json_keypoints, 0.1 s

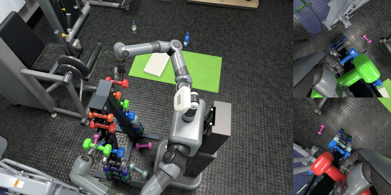R 541 -215 1119, 0 91 -41, -4 -41 -91, 19, tips 18 30 123, 25 66 125, 6 65 125, -14 64 121. L 549 220 1025, -1 -92 -40, -1 -40 92, 22, tips 14 -28 123, 25 -66 124, 6 -67 124, -14 -68 122. Base. Camera 129 503 2234, 15 -49 -86, -97 -22 -4
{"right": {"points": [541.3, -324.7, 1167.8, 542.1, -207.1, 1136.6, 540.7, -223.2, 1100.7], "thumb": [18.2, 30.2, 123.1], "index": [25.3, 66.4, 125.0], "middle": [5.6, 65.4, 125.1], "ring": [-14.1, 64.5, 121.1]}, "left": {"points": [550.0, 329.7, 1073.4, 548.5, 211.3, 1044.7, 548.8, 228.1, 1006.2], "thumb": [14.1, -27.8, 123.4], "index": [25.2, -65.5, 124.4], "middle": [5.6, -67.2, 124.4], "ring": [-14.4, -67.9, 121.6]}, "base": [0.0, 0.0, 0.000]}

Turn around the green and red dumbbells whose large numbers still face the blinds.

{"right": {"points": [539.1, -325.3, 1170.5, 539.7, -210.7, 1132.8, 538.9, -220.8, 1110.3], "thumb": [18.9, 55.6, 113.1], "index": [24.2, 48.5, 119.0], "middle": [5.6, 53.3, 120.1], "ring": [-14.2, 59.7, 119.4]}, "left": {"points": [548.0, 330.4, 1076.8, 546.6, 214.8, 1041.6, 546.9, 225.7, 1016.5], "thumb": [16.6, -52.3, 115.2], "index": [24.2, -46.1, 117.4], "middle": [5.6, -56.8, 120.4], "ring": [-13.9, -65.8, 120.5]}}
